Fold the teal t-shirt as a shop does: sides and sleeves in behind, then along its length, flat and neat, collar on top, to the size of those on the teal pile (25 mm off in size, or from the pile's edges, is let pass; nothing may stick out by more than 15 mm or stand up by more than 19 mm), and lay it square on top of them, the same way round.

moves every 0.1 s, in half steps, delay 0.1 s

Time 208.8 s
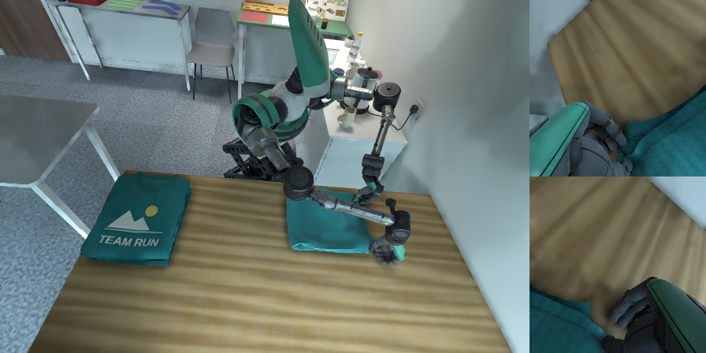C550 R631701339467594504594533490021t516527625i521563624m504564625r488563622l472565609e547649369 L628701395467595501405467502022t514474625i521438625m504436625r487437622l472434610e647625473

R505500498500500494500t499496500i500517501m500513501r500508500l500507500 L504498500500500494500t500510499i500486500m500494500r500493500l500493500
R504500500500500496500t499498500i500513501m500508501r500503500l500503500 L504498500500500496500t500504499i500489501m500498500r500497500l500497500
R506498500500500496500t500494500i500516500m500511500r500507500l500507500 L505496498500500496500t501502500i500486500m500494500r500494500l500494500
R506496500500500496500t500497500i500512501m500507500r500503500l500503500 L507494499500500496500t501499500i501489500m500495500r500495500l500495500
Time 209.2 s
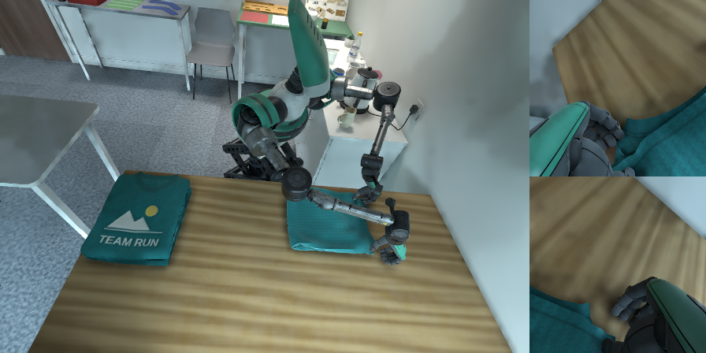C550 R632700339471596504595530490035t515525625i521574625m504575625r488570622l472571609e546649368 L629701395471596501404471502038t514482624i521427625m504431625r487430622l472428610e646624473

R504494500500500496500t500494500i500513500m500508499r500506500l500506500 L504492500500500496500t501500501i501489500m500494500r500494500l500494500
R503492499500500496500t500495500m500501500r500504500l500505500 L502490501500500496500t501501500i500500501m500495500r500495500l500495499
R502490501499500493500t500494500i500508499m500499500r500506500l500506500 L502490501500500494500t500503500m500495500r500495500l500495499
R504486502t500494500i501500500m500499501r500506500l500506500 L503488499500500494500t500503500m500496500r500496500
